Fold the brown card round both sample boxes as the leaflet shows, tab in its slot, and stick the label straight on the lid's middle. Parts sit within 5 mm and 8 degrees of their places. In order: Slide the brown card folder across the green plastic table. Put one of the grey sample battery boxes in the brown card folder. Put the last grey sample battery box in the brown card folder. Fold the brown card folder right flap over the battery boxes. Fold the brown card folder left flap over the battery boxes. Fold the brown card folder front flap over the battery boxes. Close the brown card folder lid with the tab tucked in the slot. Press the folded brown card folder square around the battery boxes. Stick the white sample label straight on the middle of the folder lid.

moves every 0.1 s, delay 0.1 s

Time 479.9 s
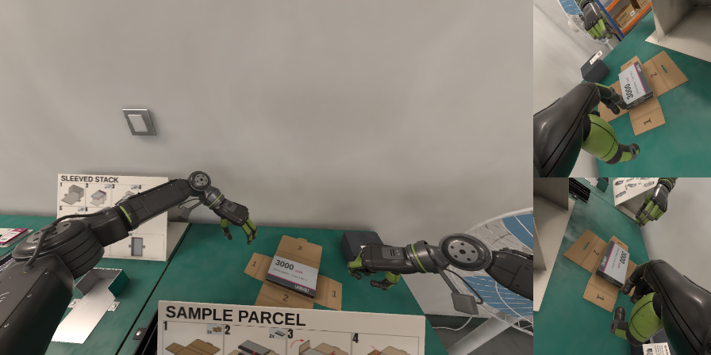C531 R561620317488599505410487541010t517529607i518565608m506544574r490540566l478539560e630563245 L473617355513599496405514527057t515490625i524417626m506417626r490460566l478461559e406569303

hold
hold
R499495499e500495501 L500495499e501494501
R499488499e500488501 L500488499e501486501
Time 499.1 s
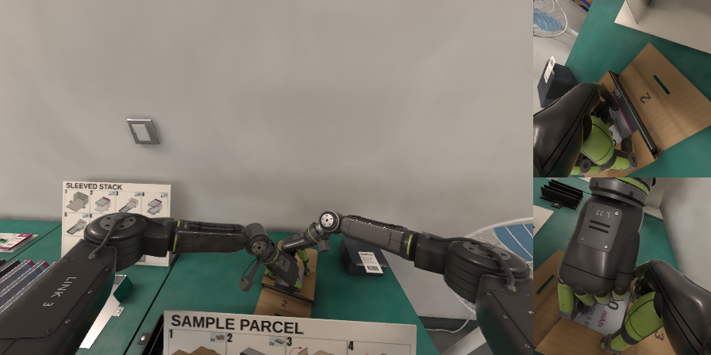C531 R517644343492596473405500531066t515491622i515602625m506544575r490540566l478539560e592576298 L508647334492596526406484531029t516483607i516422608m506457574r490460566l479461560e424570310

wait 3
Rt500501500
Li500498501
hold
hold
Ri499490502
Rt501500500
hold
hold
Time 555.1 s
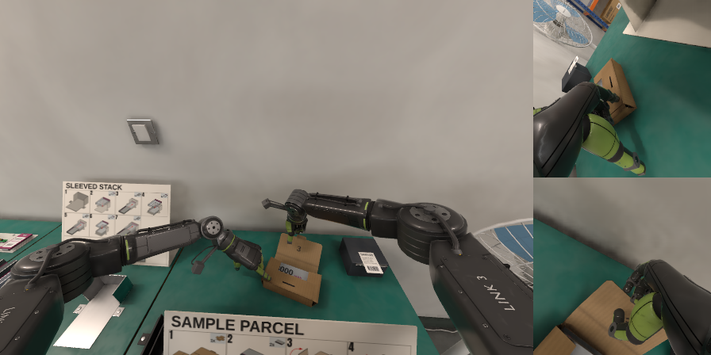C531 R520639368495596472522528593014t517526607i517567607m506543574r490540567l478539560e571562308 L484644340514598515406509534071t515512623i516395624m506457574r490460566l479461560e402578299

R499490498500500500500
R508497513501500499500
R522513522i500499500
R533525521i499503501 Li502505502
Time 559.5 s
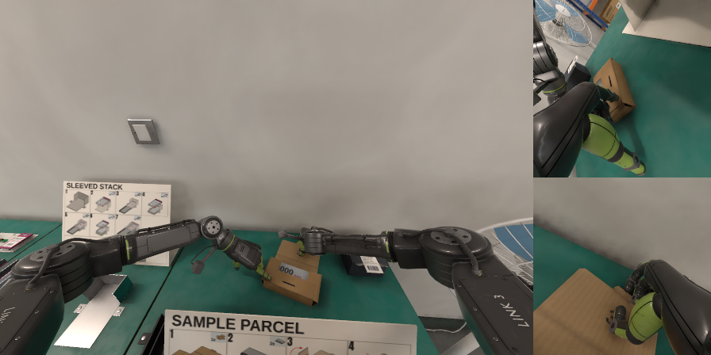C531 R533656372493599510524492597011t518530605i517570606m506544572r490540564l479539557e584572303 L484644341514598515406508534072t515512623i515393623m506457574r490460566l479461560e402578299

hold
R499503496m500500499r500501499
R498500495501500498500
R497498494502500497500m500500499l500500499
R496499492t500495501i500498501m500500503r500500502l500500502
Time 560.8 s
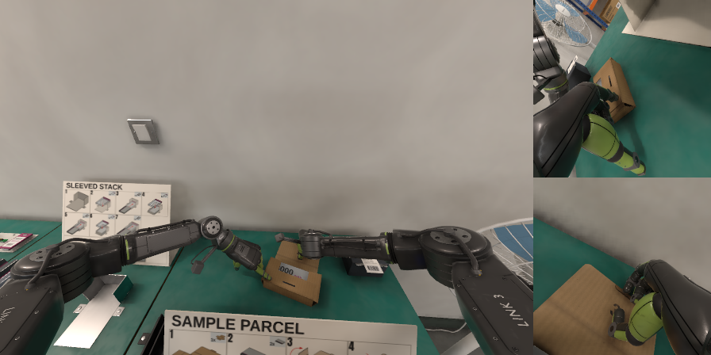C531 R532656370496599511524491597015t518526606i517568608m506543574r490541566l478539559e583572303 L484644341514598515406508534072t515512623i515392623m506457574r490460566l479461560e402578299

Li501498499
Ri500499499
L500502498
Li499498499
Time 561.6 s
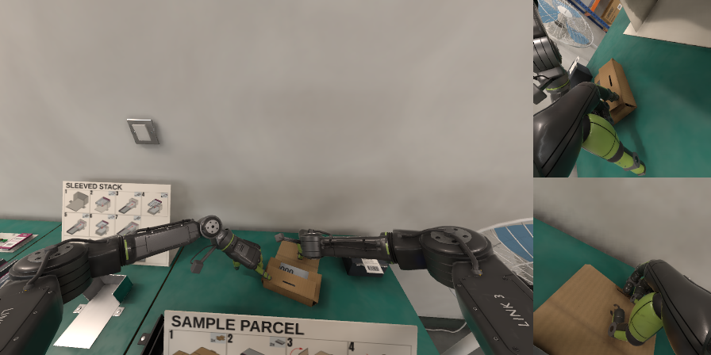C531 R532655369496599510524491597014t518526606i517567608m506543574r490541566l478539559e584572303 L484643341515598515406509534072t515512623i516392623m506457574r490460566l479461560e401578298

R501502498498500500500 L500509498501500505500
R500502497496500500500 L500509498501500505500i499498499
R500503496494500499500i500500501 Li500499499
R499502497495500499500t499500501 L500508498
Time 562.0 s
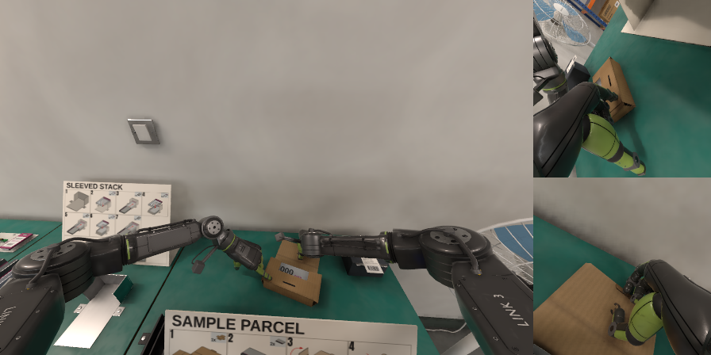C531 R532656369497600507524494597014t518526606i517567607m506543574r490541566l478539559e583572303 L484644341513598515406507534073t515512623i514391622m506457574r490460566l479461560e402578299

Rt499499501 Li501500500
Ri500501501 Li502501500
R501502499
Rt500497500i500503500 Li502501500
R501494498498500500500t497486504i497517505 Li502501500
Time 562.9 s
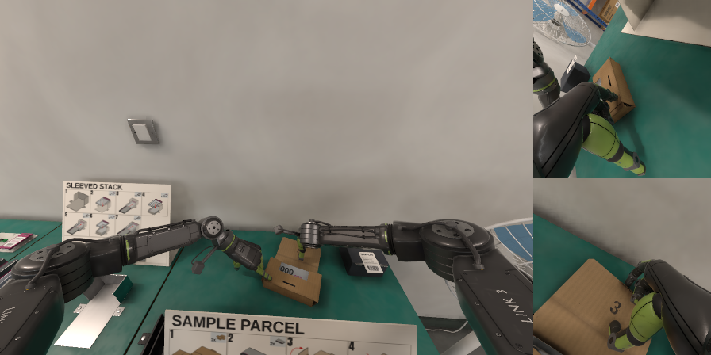C531 R531652369498600497524504597042t514508614i515588616m506544574r490541566l478539559e582568304 L484644341513598515406508534073t515512623i514391622m506457574r490460566l479461560e402578299

R482498513482500498500 L499508495
R486501506487500498500t501501500
R494500501
Ri500499500 Li504502501
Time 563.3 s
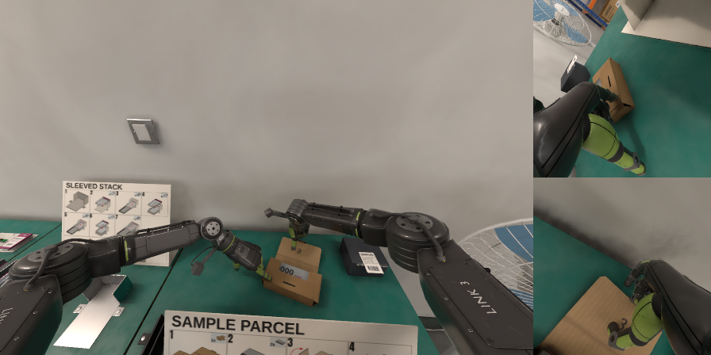C531 R525650373501596474525525594040t514509616i515585617m506544574r490541566l478539559e567568308 L484644340514598515406508533073t515512623i514392622m506457574r490460566l479461560e402578298

Li505502501
hold
hold
Li505501501
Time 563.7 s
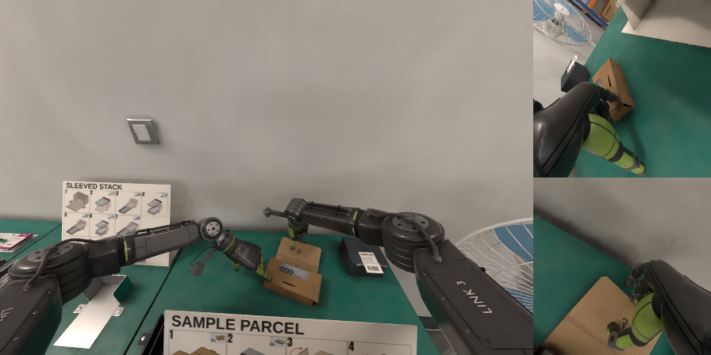C531 R524650373502596474525525594040t515509616i515584617m506544574r490541566l478539559e566568309 L484644340513598516406508533072t515512623i514392623m506457574r490460566l479461560e401578298

R502500500 Li506502501
Li506502501
hold
L499508496
hold
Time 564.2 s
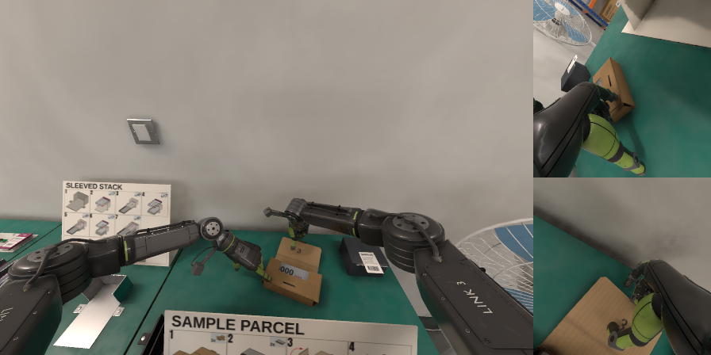C531 R525650373502596474525525594040t515509616i515584617m506544574r490541566l478539559e566569308 L484644340513598516406508533072t515512623i515392623m506457574r490460566l479461560e401578298

R500500498499500500500
R498502495498500501500 L498508496
R495503492497500501500e495499501 L498507496
R495502489
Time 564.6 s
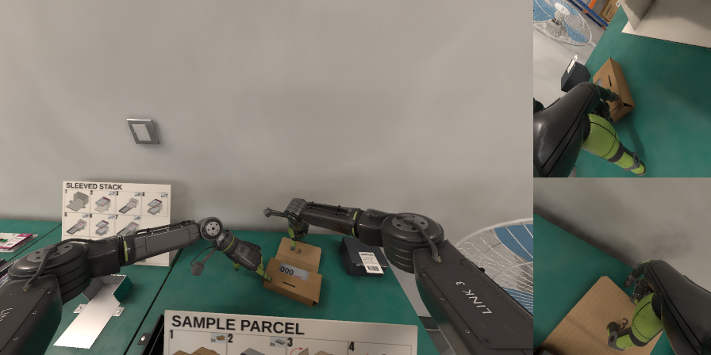C531 R524650372501596472525527593040t515509616i515584617m506544574r490541566l478539559e566569308 L484644340513598516406508533073t515512623i515392623m506457574r490460566l479461560e401578298

R496499489498500500500
R497496489498501500500 Li504503501
R497491491499500501500 Li503503501
R497482491502497500500 Li503503501
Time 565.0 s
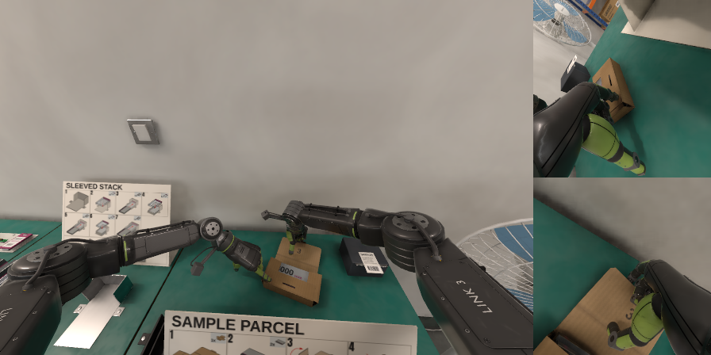C531 R522651368501595469525530592040t515509616i515584617m506544574r490541566l478539559e566568309 L484644340513598515406508533073t515512623i516392623m506457574r490460566l479461560e401578298

R498474488505494499500 Li503503501
R498469483508490500500
R498469477509486502500
R497473473507483505500e532481489 Li502503501
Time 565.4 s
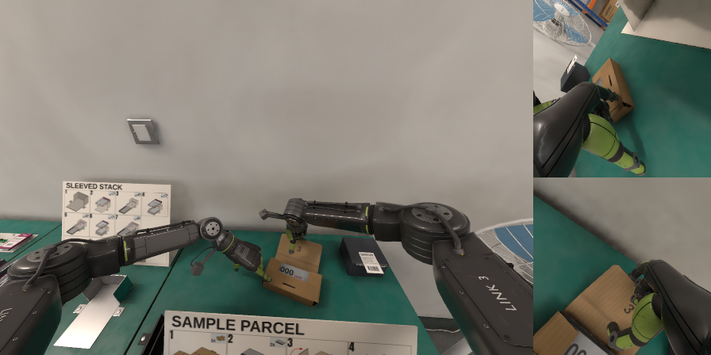C531 R521641363503597476517523596040t515509616i515584617m506544574r490541566l478539559e574561307 L484644340513598515406508533073t515512623i516392623m506457574r490460566l479461560e401578298

R496478472506482506500e531484487 L499508497
R496483471504482506500i500499499
R496488470502482506500
R495490472501482505500i500498499
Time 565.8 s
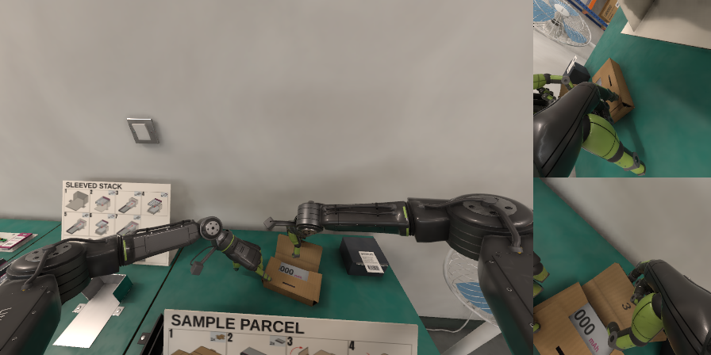C531 R519631352501599486490514599040t515509616i515586617m506544574r490541566l478539559e587553302 L484643340514598515406508533072t515512623i515392623m506457574r490460566l479461560e401578298

R495495473501481503500 Li502503501
R495501475501481502500
R496506477500482501500i501498500
R497509479500482501500e506502496
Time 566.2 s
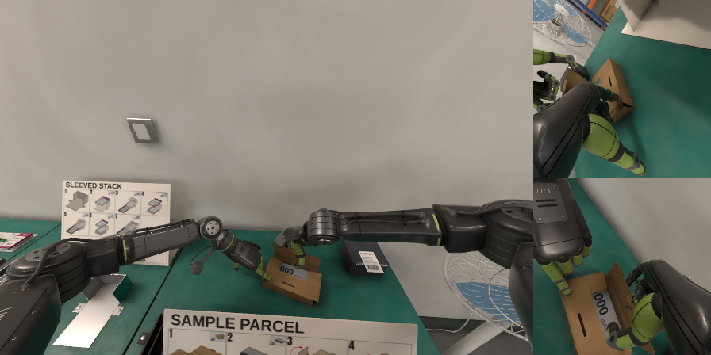C531 R517628342499599488466511593040t515509616i515585616m506544574r490541566l478539559e595553298 L484643340513598515406508534072t515512623i515392623m506457574r490460566l479461560e401578299

R498510482501481501500i501498501e504500497
R498511486501481501500e505501497
R499511489501482501500
R500510493501482501500
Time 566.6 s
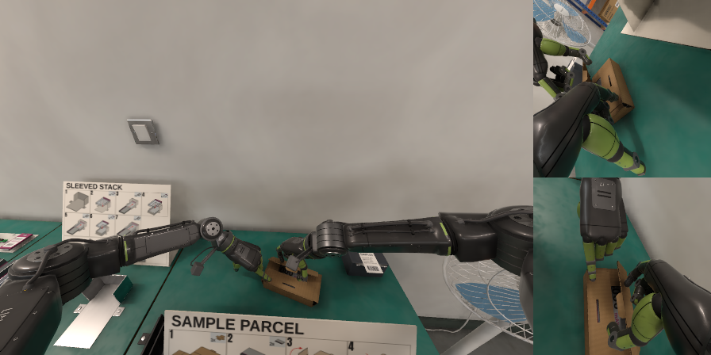C531 R516634334501599489439509578040t515509616i515585617m506544574r490541566l478539559e598554296 L484644340513598515406507534072t515512623i515392623m506457574r490460566l479461560e401578299

R501510496501482501500
R502508499502482502500
R503507500502481503500i500499500
R503506503502481503500
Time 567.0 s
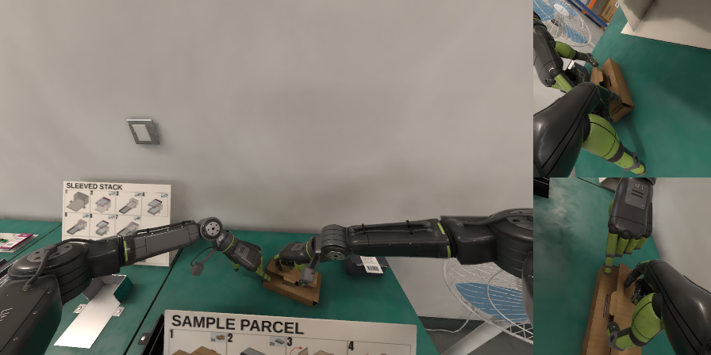C531 R516638332501600491420506559039t516509616i515584617m506544574r490541566l478539559e598555296 L484644340513598515406507534072t515512623i515392623m506457574r490460566l479461560e401578299

R503505504502484503500 Li503503501
R502502502501491502500t497500499 Li503503501
Rt496501499 Li503503501
R501500500i500501500 Li503503501
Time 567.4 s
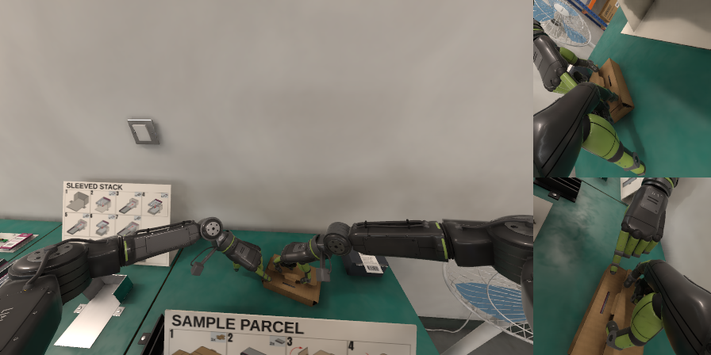C531 R517640333498600493409501541039t517509616i515583617m506544574r490541566l478539559e599558295 L484644340513598515406507534072t515512623i515392623m506457574r490460566l479461560e401578299

Rt497500500 Li503503501
Li503503501
Li503503501
Ri500501501 Li503503501
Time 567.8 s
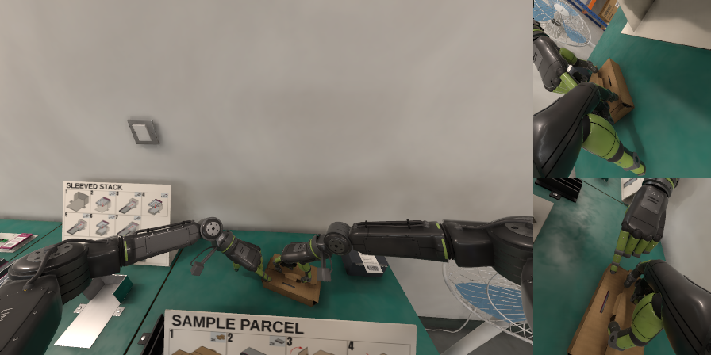C530 R517640333498600493409501541039t515510615i515584616m506544574r490541566l478539559e599558295 L484644340513598515406507534072t515512623i515392623m506457574r490460566l479461560e401578299

Li503503501
R500499500499499496500 Li503503501
R499497501497498492500t499499500i500501500 Li503503501
R500498503497498493500t501500500i500501500
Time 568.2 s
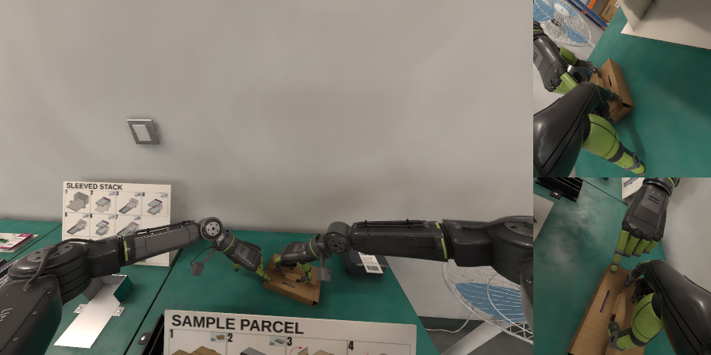C530 R517640333500600492408503540039t514509615i515584617m506544574r490541566l478539559e598558296 L484644340513598515406507534072t515512623i515392623m506457574r490460566l479461560e401578299

R501499505498498497500
R503501506500498500500i500501500
R503502506501498503500t501500500 Li503503501
R503502504502499506500
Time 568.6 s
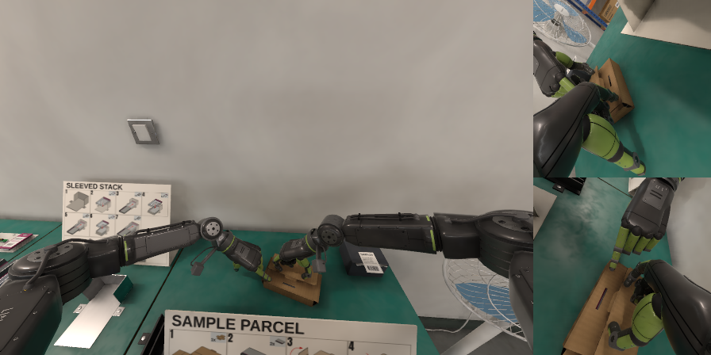C531 R518640335506599490408510537039t514510615i515585617m506544574r490541566l478539559e596558297 L484644340513598515406508534072t515512623i515392623m506457574r490460566l479461560e401578299

R502502501503500508500e511509492
R502501500503500506500i500500499
hold
hold
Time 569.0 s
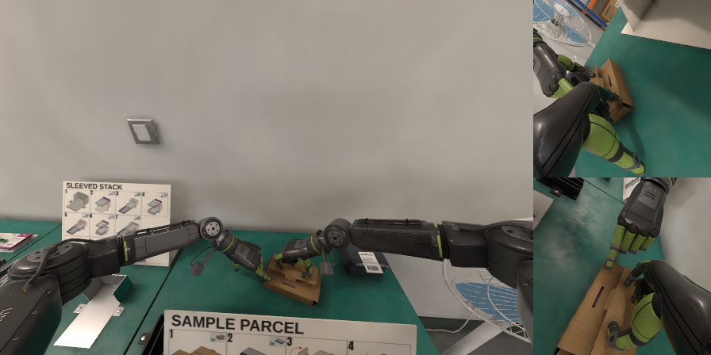C531 R518641337497600493407500536039t515510615i515585617m506544574r490541566l478539559e599561295 L484644340513598515406508534072t515512623i515392623m506457574r490460566l479461560e401578299

hold
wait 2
R499500499t500499500
hold
hold
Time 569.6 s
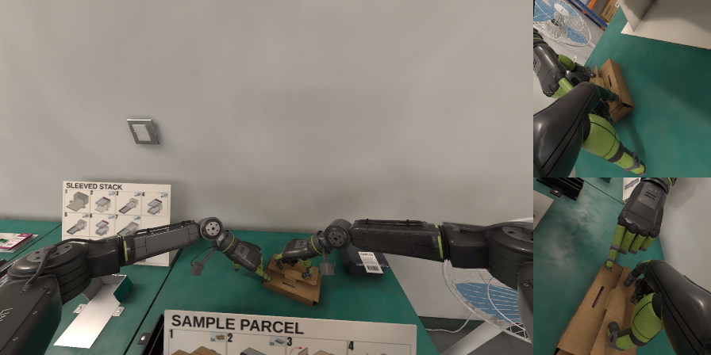C531 R518641336497600493407500536040t515509615i515585616m506544574r490541566l478539559e599561295 L484644340513598515406507534072t515512623i515392623m506457574r490460566l479461560e401578299

hold
R495494502501504501500t500497506i500505508
R492490504501508502500t499485509i500516509
R492491505501509502500t499484507
R496496505501510501500t499490502
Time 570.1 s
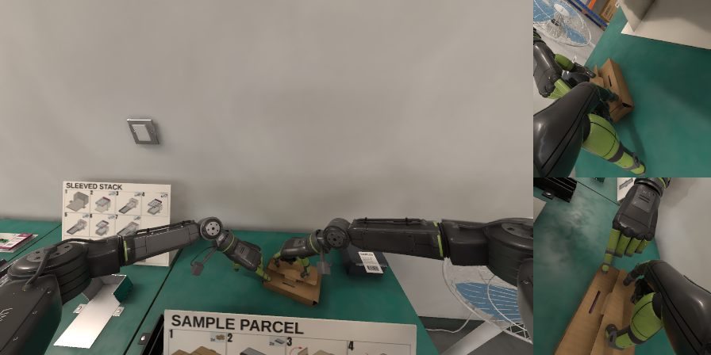C531 R516639338496600494409498541050t515503622i515593624m506544574r490541566l478539559e599559295 L484644340513598515406508534072t515512623i515392623m506457574r490460566l479461560e401578299

R499500505501513499500t502497500
R502502506499516496500t504500500
R504502506498519496500
R505501506498520496500 Li503502501
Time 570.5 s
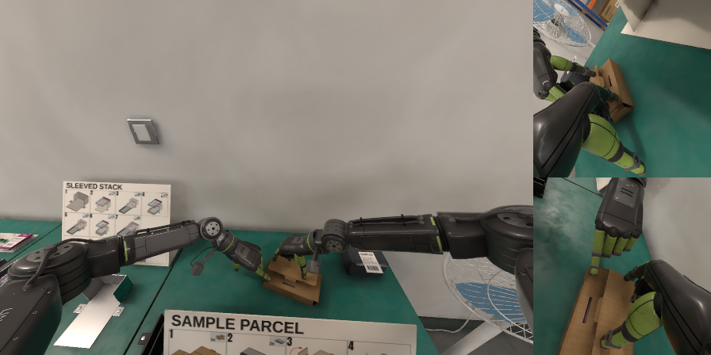C531 R516639340497600496419500558064t516492624i515601625m506544574r490541566l478539559e596554297 L484644340513598515406507534072t515512623i515392623m506457574r490460566l479461560e401578299

R506501506497520496500t501501500
R506502506497519496500
R506503505497518496500t501502500
R506503505496517496500e492500505
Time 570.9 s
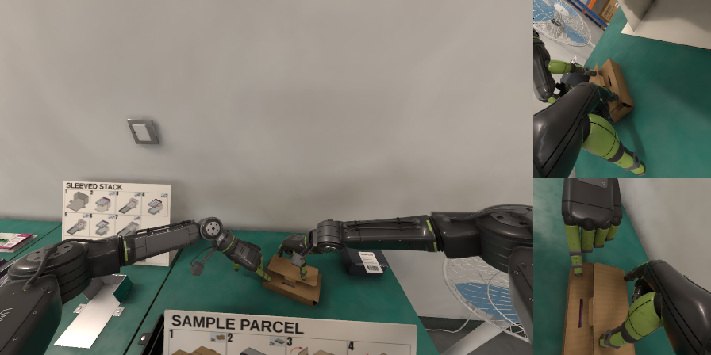C531 R518639343501600492436506577064t517493624i515601625m506544574r490541566l478539559e595555298 L484644340513598515406507534072t515512623i515392623m506457574r490460566l479461560e401578299

R506503504494516495500t500502501e488496507
R506504504492514494500t500502501
R504506503489509493500 Li503503501
R502507502488505492500
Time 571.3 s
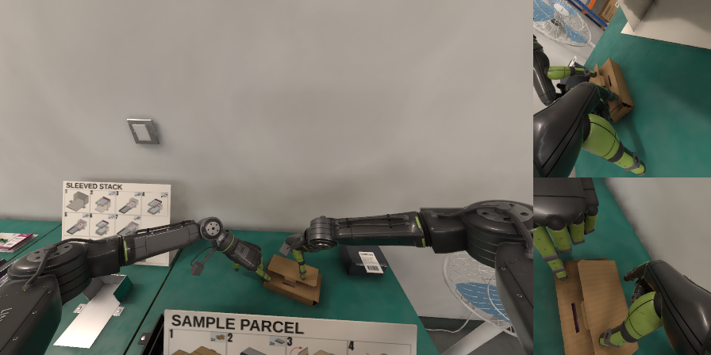C531 R521641345505599484458516589063t517494624i515601625m506544574r490541566l478539559e590555301 L484644340513598515406507534073t515512623i515392622m506457574r490460566l479461560e401578299

R499505498492502495500
R498501495t499501500
R498499494t500502500
R499499493t500501500
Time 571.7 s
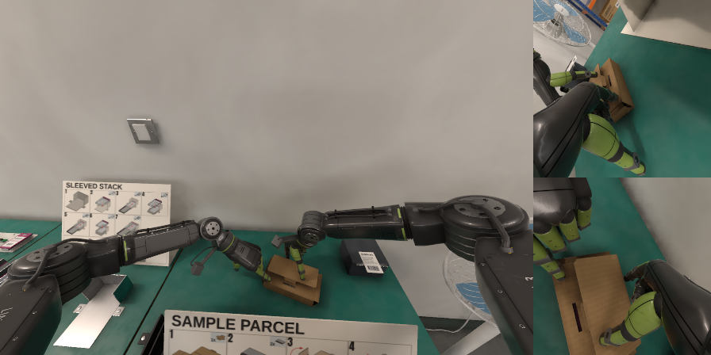C531 R522643344512595470466532588062t517495625i515601625m506544574r490541566l478539559e585554303 L484644340513598515406508534073t515512623i515392622m506457574r490460566l479461560e401578298

R498500493 Li503504501
R498500494501500501500
R498500493502500501500
R498499493
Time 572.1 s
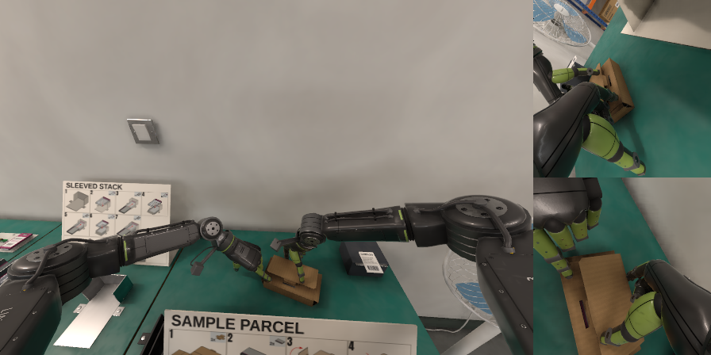C531 R521643342512595471466531589061t516496625i515601625m506544574r490541566l478539559e585554303 L484644340513598515406508533073t515512623i515392623m506457574r490460566l479461560e401578299

R499499496
hold
Rt499500500
hold
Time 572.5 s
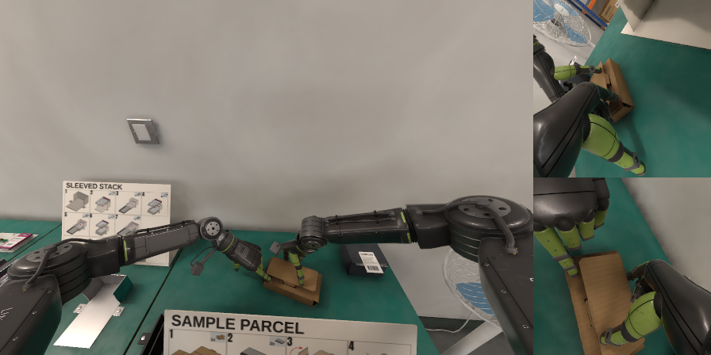C531 R520643340511595472466530589061t516496625i515602625m506544574r490541566l478539559e586554303 L484644340513598515406508534072t515512623i515392623m506457574r490460566l479461560e401578298

hold
R500500499501499500500i500498501
R500500499502499501500
R501500499502500501500
R501500499
Rt500501500
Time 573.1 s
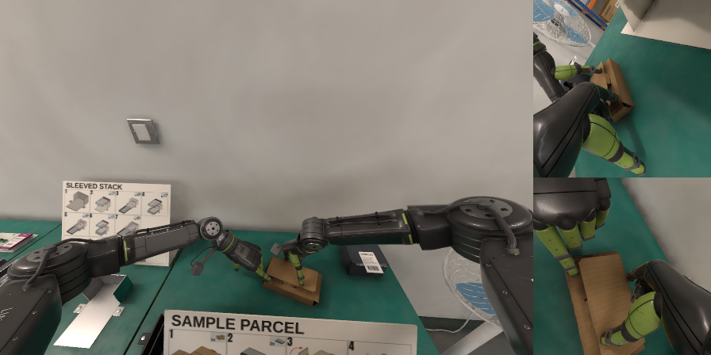C531 R520643340511596474465528589061t516496625i514601625m506544574r490541566l478539559e587555303 L484644340513598515406508534072t515512623i515392623m506457574r490460566l479461560e401578299

hold
Ri501498501
hold
R501500499
hold
R501500499
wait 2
R501499500
R502499501
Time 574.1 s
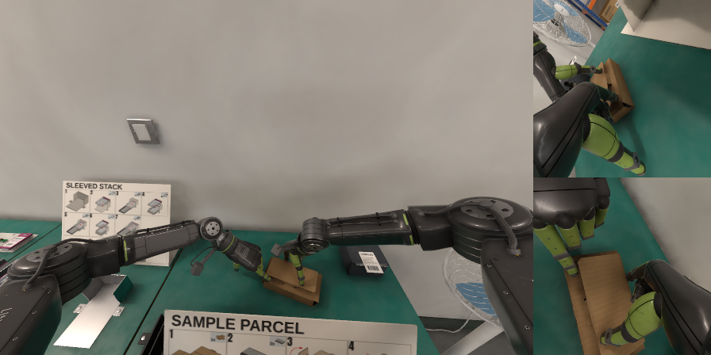C531 R520643340510596474465528590061t516496624i515601625m506544574r490541566l478539559e587555303 L484644340513598515406508534072t515512623i515392623m506457574r490460566l479461560e401578299

Li503504501
R500500501i500499500
R500500500
hold
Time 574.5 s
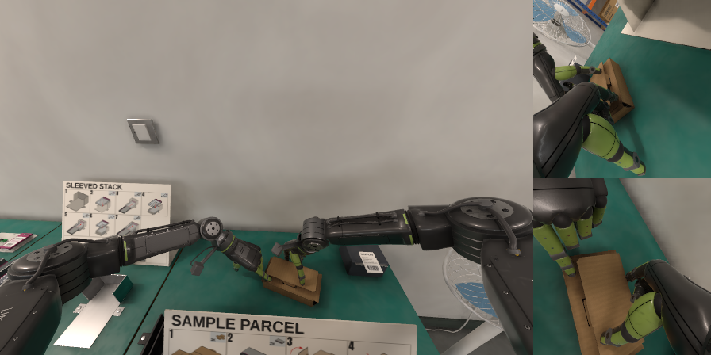C531 R521643341511596474465528590060t516496624i515599626m506544574r490541566l478539559e587555303 L484644340513598515406508534072t515512623i515392623m506457574r490460566l479461560e401578299

Ri500501500
R500500500
R500501500i500501500
R500502500
hold
R500501499
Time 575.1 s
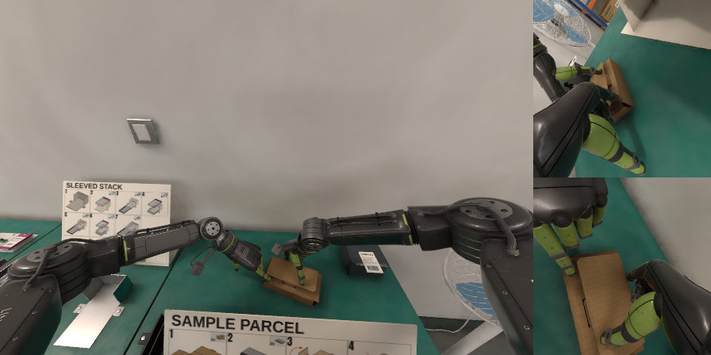C531 R521644341510596474465528590061t516496624i515601625m506544574r490541566l478539559e587555303 L484644340513598515406508534072t515512623i515392623m506457574r490460566l479461560e401578299

hold
hold
hold
R501501500
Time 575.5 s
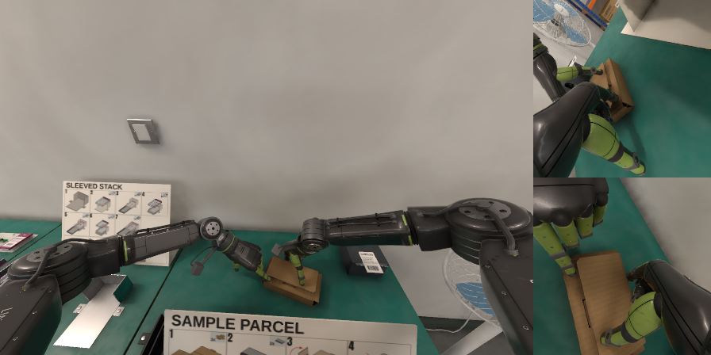C531 R521644341510596474465528590061t516496624i515601625m506544574r490541566l478539559e587555303 L484644340513598515406508534072t515512623i515392623m506457574r490460566l479461560e401578299

R501502500
R501503500i499499500
R500503500
R500503500 Li503504502
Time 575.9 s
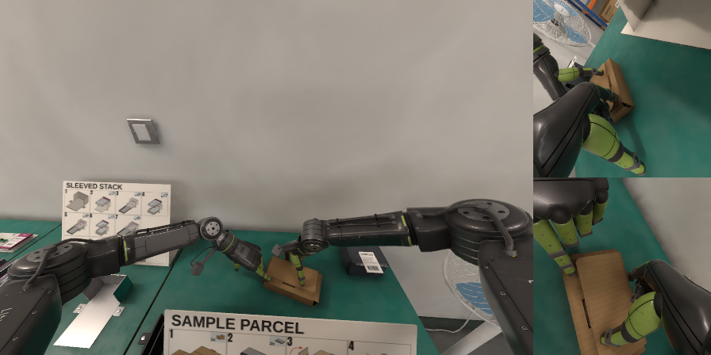C531 R521645341510596474465528590061t516496624i515600625m506544574r490541566l478539559e587556303 L484644340513598515406508534072t515512623i515392623m506457574r490460566l479461560e401578299

R500503500i501501500
R500503499t500501500i501501500
R501502499 L499507498i503506502
R501502499e498499501 Li503507502
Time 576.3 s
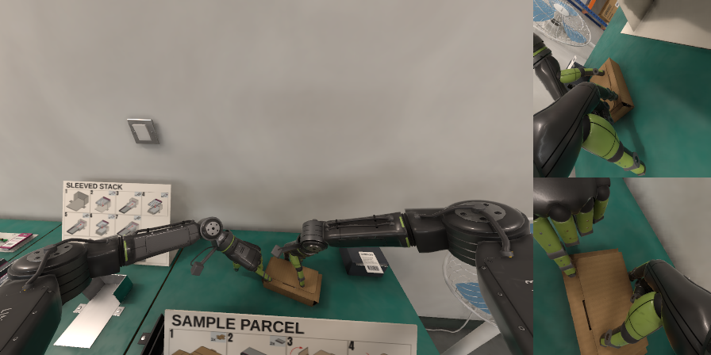C531 R521646341511596474465528589063t516494624i515601625m506544574r490541566l478539559e586557303 L484644340513598515406507533073t515512623i515390622m506457574r490460566l479461560e401578299

Li503508503
hold
hold
R505488498504497502500t500499499i500503499 L497504499
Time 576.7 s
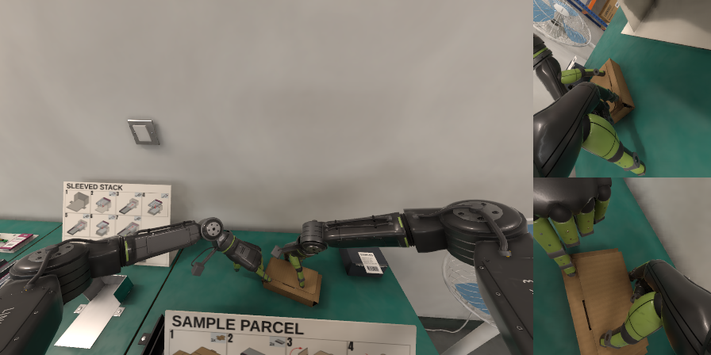C531 R521647341511596474465528589063t516494624i515601625m506544574r490541566l478539559e586557303 L484644340513598515406508534072t515512623i516393623m506457574r490460566l479461560e401578299

R511477497507494504500t500498499i500504499 L496500500i503505501
R520474492507489505500t499496500i500504499 L495496501
R529479484506484505500t499495500 L493495502i501503501
R537486477505479505500t499496500e545490464 L490495504500501503500i500500499
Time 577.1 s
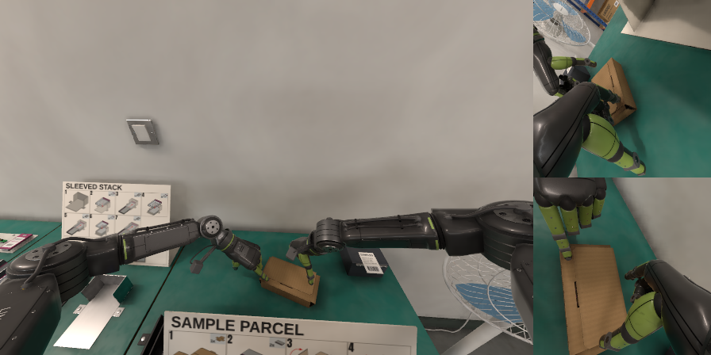C531 R527639339508598483453519586068t516491623i515605624m506544574r490541566l478539559e594553298 L483643340512598515406506534069t515512623i518398625m506457574r490460566l479461560e401577298

R543492474504475505500e545497458 L489495507i499496498
R543496473503474504500e541506456 L490496511498501503500i499494498
R540499474503475503500 L492498514496501505500i498494498e515495510
R537504476503475503500 L495501517495501506500e522495513
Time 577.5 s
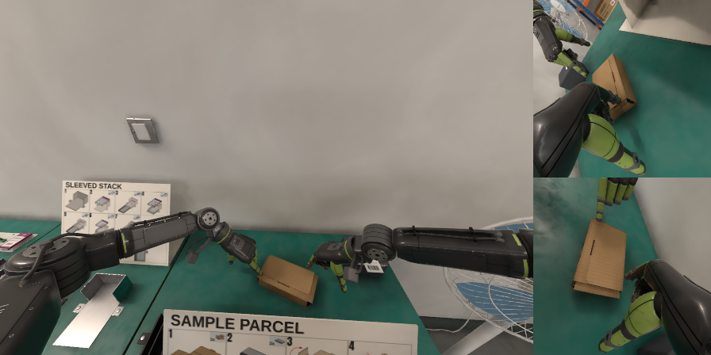C531 R544635329506599491425510565071t515488623i515604624m506544574r490541566l478539559e614551280 L478640344508599513406503535069t515512623i517398625m506457574r490460566l479461560e401575299

R534508479503476502500 L497504518495501507500
R527516485502482500500 L499507517495501507500
R518522492501488499500 L501507516495501507500
R503517498500494498500 L505506509497501506500
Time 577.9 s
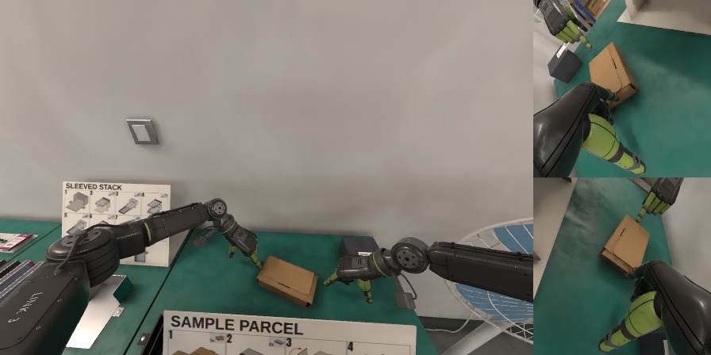C531 R557641321505600496408506540071t515488623i515604624m506544574r490541566l478539559e622556267 L477643352499600505407497536072t515512623i516393623m506457574r490460566l479461560e411575305

R492507503499498498500 L510505501500500505500
R488500505 L511504496501500504500i499502501
R489499503500500499500 L509501495
R491499501 L508499494
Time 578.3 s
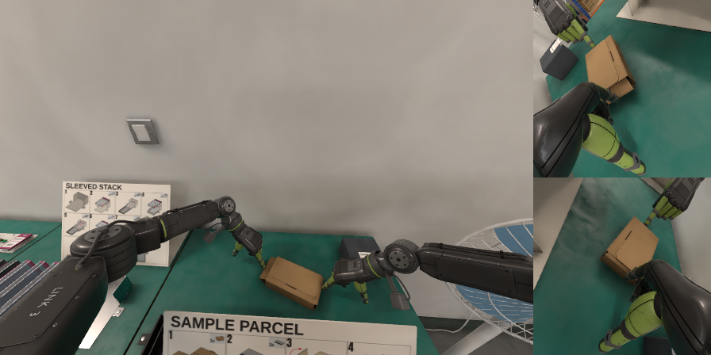C531 R555645322507600495407508536070t515488623i515604624m506544574r490541566l478539559e621558270 L480645353494600502407493537070t515512623i515396624m506457574r490460566l479461560e419575307

R492499501i500503499 L507500494
R493499501 L506501495i500496499
R494499501i500506498 L505501496
R494499501i500509497 L504501497i500494498
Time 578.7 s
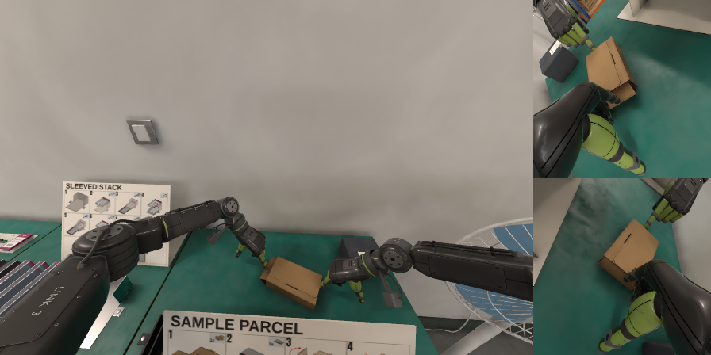C531 R552645323508600495407509536068t515488623i515600626m506544574r490541566l478539559e619558273 L483644352493600503407493537069t515512623i515398625m506457574r490460566l479461560e419575308

Ri500510497
Ri500512496 Li500495498
R497498500i501513495 Li500495498
Ri501513495
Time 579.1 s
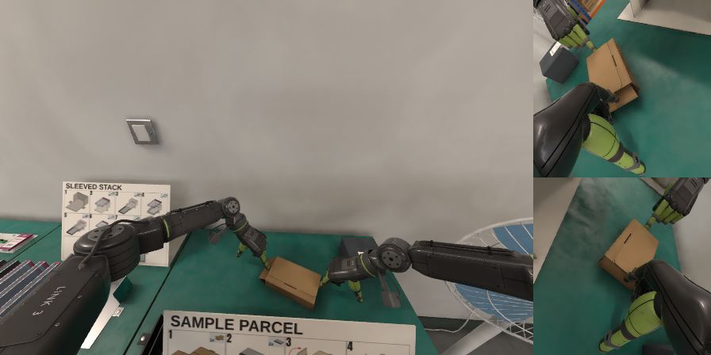C531 R552645323508600495407509536068t515488623i515600625m506544574r490541566l478539559e618558274 L484644352493600503407493537070t515512623i515396624m506457574r490460566l479461560e420575308

Ri501513495 Li501495498
Ri500514495 Li501494498
hold
Ri500513495 Li501493497
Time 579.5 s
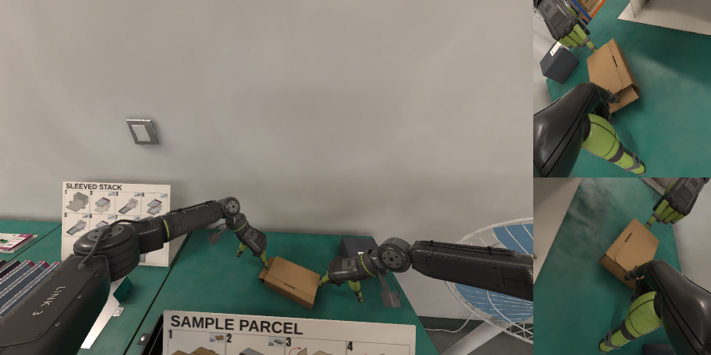C531 R552645323508600495407509536070t515488623i515604624m506544574r490541566l478539559e618558274 L483644352494600503407493537070t515512623i515396624m506457574r490460566l479461560e419575308

Ri501512495
Li500495498
hold
hold
Ri501511495
